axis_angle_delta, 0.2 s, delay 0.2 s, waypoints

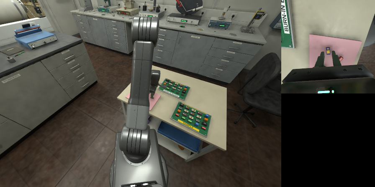R 484 -167 52, 0 0 -100, -90 43 0, 25. Base. Camera -90 -8 737, 66 -6 -75, -9 -100 0

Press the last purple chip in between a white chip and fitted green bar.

position: 0.0 0.0 -2.2
base: 0.0 0.0 0.0
